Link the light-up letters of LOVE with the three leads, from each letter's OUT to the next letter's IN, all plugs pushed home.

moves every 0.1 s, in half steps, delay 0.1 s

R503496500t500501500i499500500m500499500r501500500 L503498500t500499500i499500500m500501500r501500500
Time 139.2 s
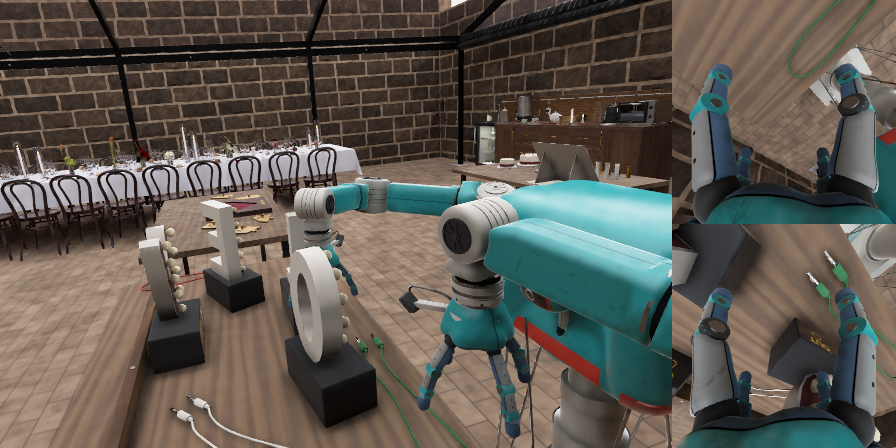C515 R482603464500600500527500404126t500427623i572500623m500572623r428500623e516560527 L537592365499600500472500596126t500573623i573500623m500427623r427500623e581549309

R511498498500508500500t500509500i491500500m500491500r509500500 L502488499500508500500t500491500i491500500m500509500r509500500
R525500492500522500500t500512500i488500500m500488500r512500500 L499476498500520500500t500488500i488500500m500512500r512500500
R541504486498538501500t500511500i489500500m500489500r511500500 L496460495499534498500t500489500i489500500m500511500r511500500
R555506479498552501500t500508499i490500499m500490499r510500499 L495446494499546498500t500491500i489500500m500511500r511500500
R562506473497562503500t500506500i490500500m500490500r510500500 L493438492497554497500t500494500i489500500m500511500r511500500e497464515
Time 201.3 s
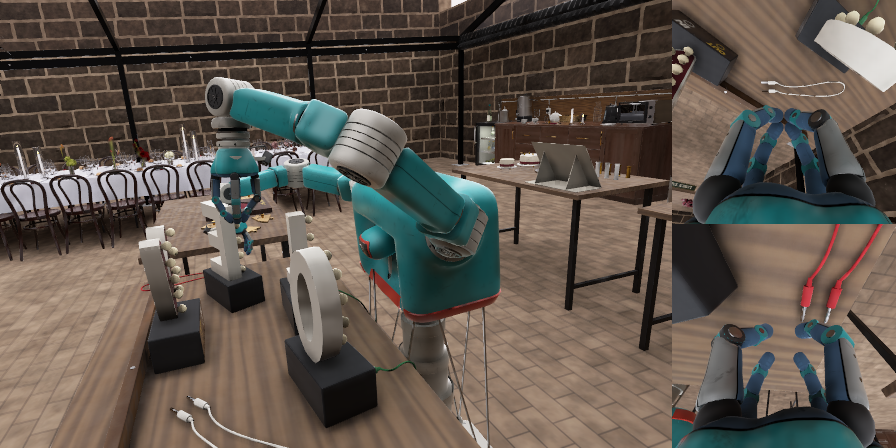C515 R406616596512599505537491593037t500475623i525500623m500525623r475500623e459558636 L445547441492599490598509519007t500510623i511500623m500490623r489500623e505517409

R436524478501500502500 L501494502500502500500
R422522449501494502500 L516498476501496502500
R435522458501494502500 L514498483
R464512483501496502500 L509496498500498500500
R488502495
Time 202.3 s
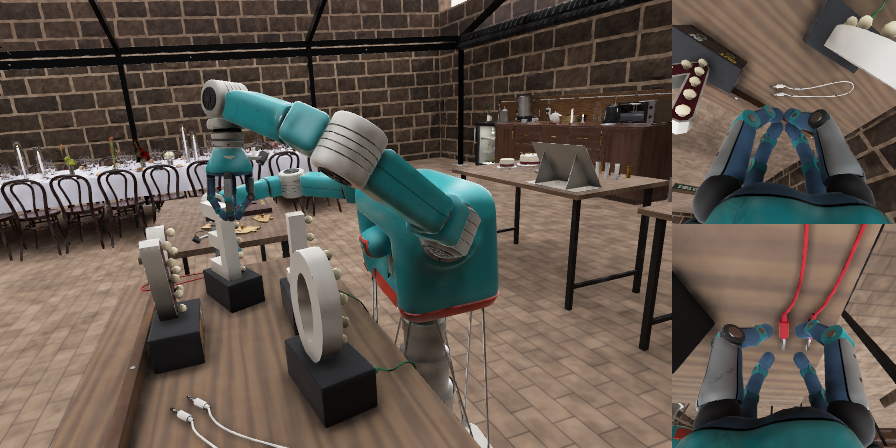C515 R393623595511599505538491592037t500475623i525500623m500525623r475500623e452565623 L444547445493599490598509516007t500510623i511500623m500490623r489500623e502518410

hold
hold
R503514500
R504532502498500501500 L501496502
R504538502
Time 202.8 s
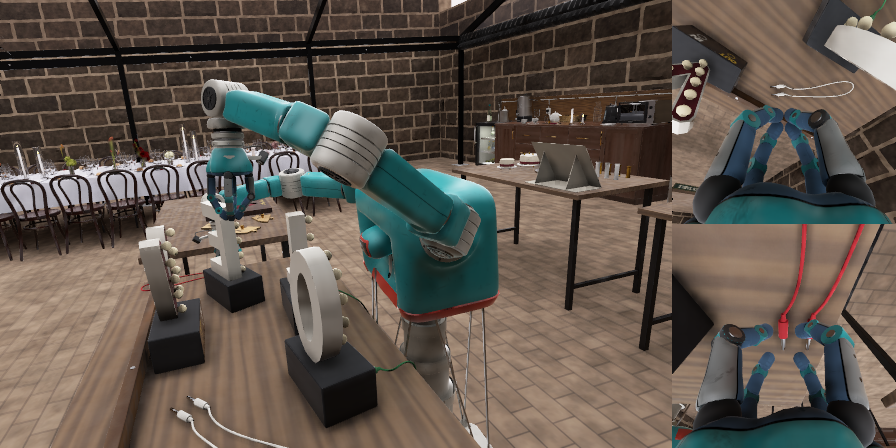C515 R393625595512599505539491592037t500475623i525500623m500525623r475500623e452565623 L444547445493599490598509516007t500510623i511500623m500490623r489500623e502518410

R501534502
R503528500500502500500
R503524500
R501512502
hold
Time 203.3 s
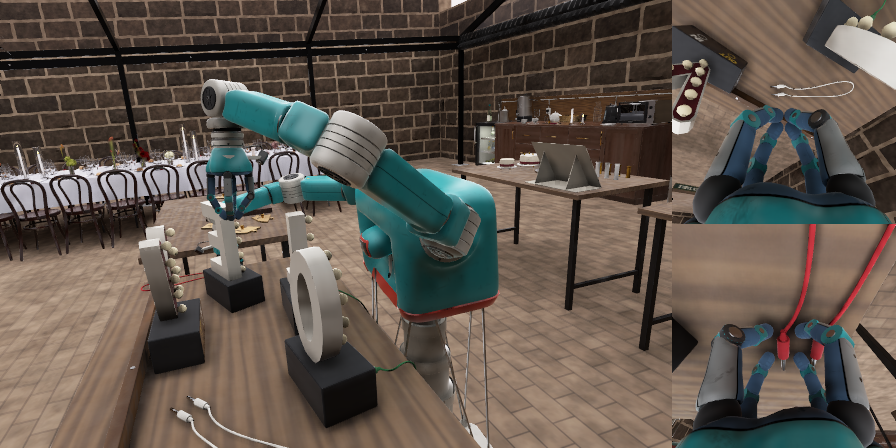C515 R393634596511599504540492591037t500475623i525500623m500525623r475500623e452570623 L443547445493599490598509516007t500510623i511500623m500490623r489500623e502518410

hold
Rt500503500i497500500m500496500r504500500
R503502503t500504500i496500500m500495500r505500500
Rm500495500
R504500502t500504500i496500500m500495500r505500500
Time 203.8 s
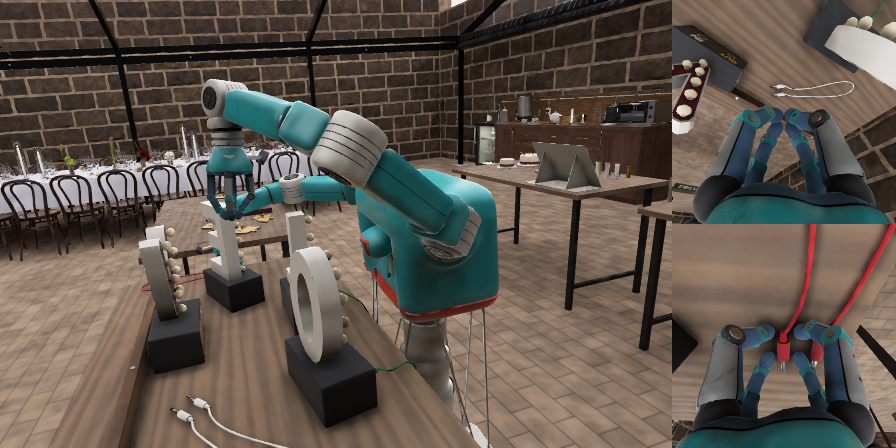C515 R393634596511599504540492591032t500477623i523500623m500523623r477500623e452570623 L444547445493599490598509516007t500510623i511500623m500490623r489500623e502518410

R504500502t500504501i496500501m500495500r505500500
Rm500495500r505500500
Rt500504501i496500501m500495500r505500500
Rt500505500i495500500m500494500r505500500
Rt500506500i494500500m500499500r501500500
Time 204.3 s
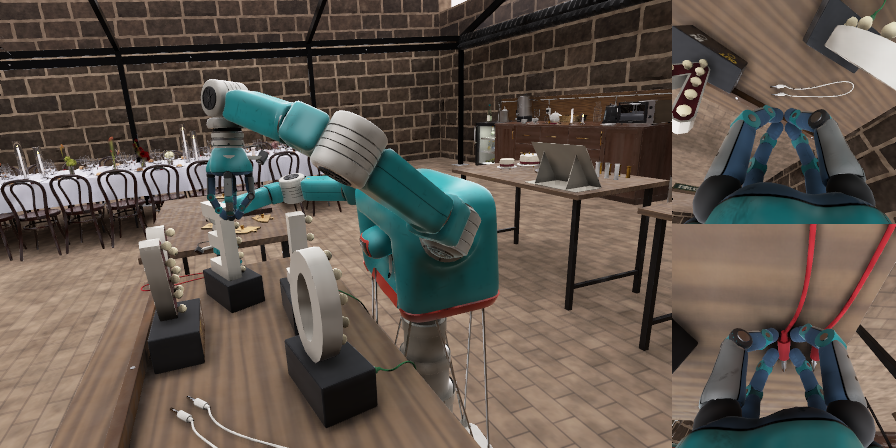C515 R393634596511599504540492591021t500483623i518500623m500517624r483500624e452570623 L444547445493599490598509516007t500510623i511500623m500490623r489500623e502518410

Ri494500499m500500499r500500499
Rt500502499i498500499m500495498r504500498
Rt500507496i490500494m500485493r514500494
R503494503t500513492i482500489m500476487r522500488
R503482503t500516489i477500485m500473483r526500484
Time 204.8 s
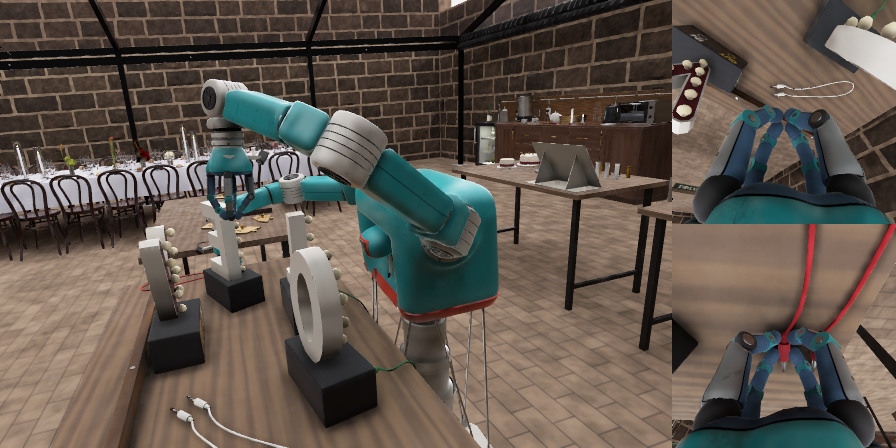C515 R393634596511599504540492591016t500487623i514500623m500516624r484500623e452570623 L444547445493599490598509516007t500510623i511500623m500490623r489500623e502518410

R501470502t500515491i479500487m500474484e501480502
R502462499
R502462499
R503466500i481501488m499474484
R501474502i481501488m499474484
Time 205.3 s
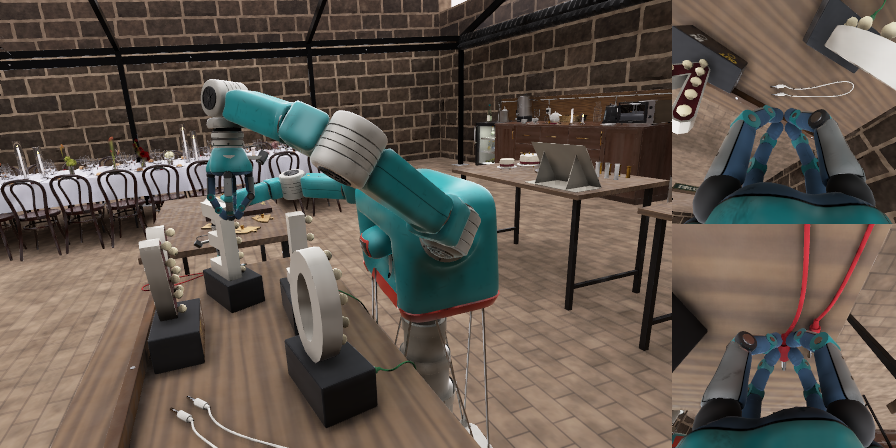C515 R393627596511599504540492591012t500489622i511500622m500514623r486500623e452566624 L444547445493599490598509516007t500510623i511500623m500490623r489500623e502518410

R500484500
hold
R503496500i481501488m499475484r525501484
Ri481501488m499475484r525501484
Ri481501488m499475484r525501484 L503498500
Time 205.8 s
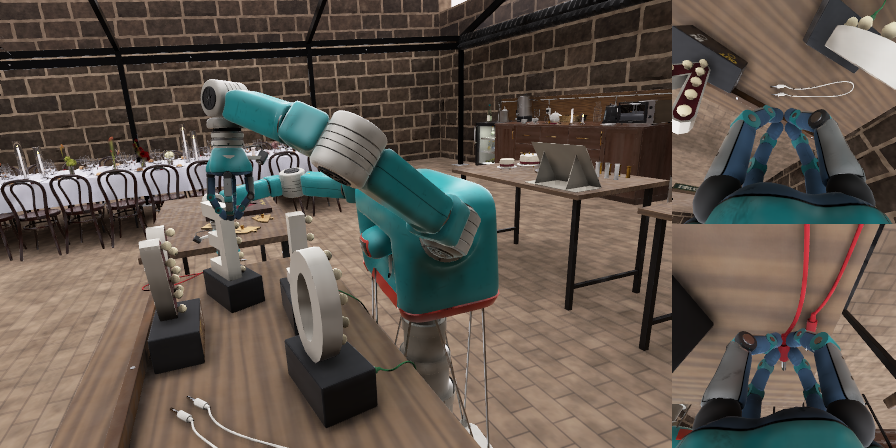C515 R393624596511599504540492591012t500489622i511500622m500514623r486500623e452564624 L443547445493599490598509516007t500510623i511500623m500490623r489500623e502518410

R503496500500498500500i481501488m498474484r525501484 L501498504t500495500i496500500m500505500r504500500
R510492502500486500500i481501488m498474483r525501484 L496498522501502502500t500494500i495500500m500506500r505500500
R517488504500472500500i481501489m498475484r525501484 L487498546503504503500i495500500r505500500
R526484506500456500500i481502488m498475484r525501484 L479500571507508508500t500495499i494500499m500506499r506500499
R533480508500444500500i481502489m498475484r525502484 L474502589510510512500t500495497i494500497m500507496r506500497
